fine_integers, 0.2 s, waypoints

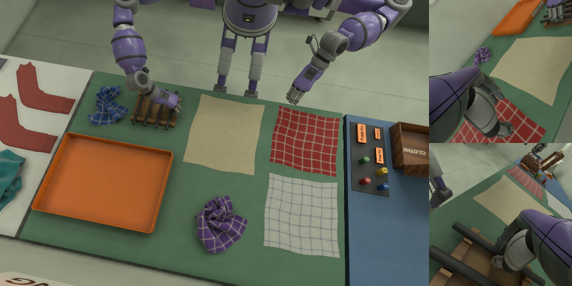R 481 -263 28, 0 0 -100, -3 100 0, 8, tips 15 33 124, 21 57 125, 4 57 125, -12 57 122. L 392 234 163, 0 1 -100, -86 50 0, 45, tips 15 -17 124, 21 -77 126, 4 -77 125, -12 -78 122. Base. Camera 991 6 971, -37 -5 -93, -18 98 2
48074,-26347,2775,502,-31399,65,841,1517,3330,12411,2094,5679,12499,442,5665,12543,-1221,5694,12174,39214,23375,16273,-15661,27197,67,4486,1537,-1695,12449,2090,-7672,12557,415,-7689,12534,-1237,-7769,12168,0,0,0

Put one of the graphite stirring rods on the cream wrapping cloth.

48084,-26368,2823,472,-31413,54,0,1605,4659,11983,2005,5066,12230,461,5188,12338,-1255,5447,12095,39216,23347,16329,-15657,27190,71,4462,1532,-1700,12448,2088,-7602,12556,414,-7624,12533,-1239,-7751,12165,1,-3,0
